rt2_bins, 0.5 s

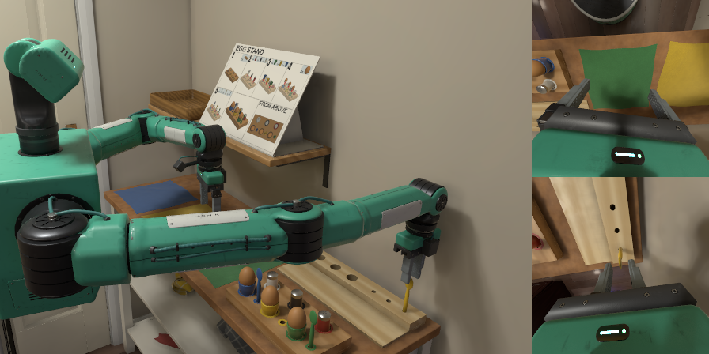R 833 -237 134, -1 2 -100, 97 23 0, 30. L 460 200 178, 0 0 -100, 0 100 0, 110. Base. Camera 116 -977 741, 38 86 -35, 92 -39 3

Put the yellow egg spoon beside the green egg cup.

0 128 128 101 128 128 128 186 128 128 128 128 128 128 0 128 128 128
